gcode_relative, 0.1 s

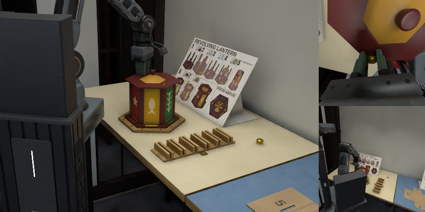R 306 -232 990, 0 0 -100, -97 26 0, 23. Base. Camera -1200 -533 1449, 92 14 -37, 16 -99 2

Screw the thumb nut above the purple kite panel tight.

G91 G1 X0.0 Y0.0 Z0.0 A0.0 B-0.2 C-12.1 S18.1
